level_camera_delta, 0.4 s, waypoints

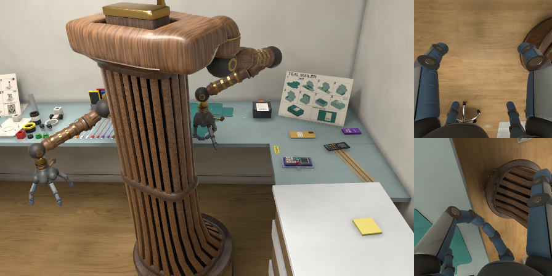R -53 1041 1699, 1 100 -3, -88 0 -47, 2, tips 0 -11 163, 136 0 166, 0 11 163, -137 0 165. L -909 1204 1450, 0 100 0, 75 0 66, 195, tips 0 110 179, 110 0 179, 0 -110 179, -110 0 179. Base. Camera 1866, -2 52 85, 100 4 0

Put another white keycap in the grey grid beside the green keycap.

R597501461500583500498t500501499i504500496m500497498r500500499 L500500500500500500500 B500500500
